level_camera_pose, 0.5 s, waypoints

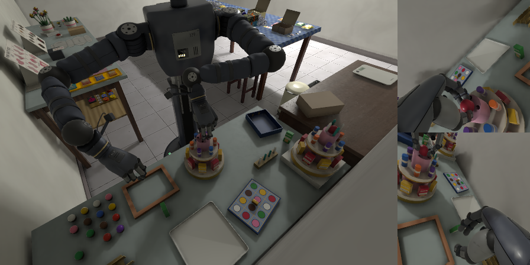R -247 545 330, 0 100 0, 96 0 -29, 24, tips 15 27 125, 24 67 125, 6 66 125, -10 40 66, -22 39 59. L -10 541 500, 0 100 0, -43 0 90, 18, tips 15 -30 124, 23 -63 126, 5 -62 125, -10 -40 62, -21 -40 56. Base. Camera 740, -4 73 69, 100 5 0
R438636332500600500596500471024t500500500i500500500m500500500r500500500l500500500 L497635375500600500457500590018t500500500i500500500m500500500r500500500l500500500 B500500500

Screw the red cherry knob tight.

Rt500500499 L497635375500600501548500588003t502469487i498514495m500514493r500499496l500499496
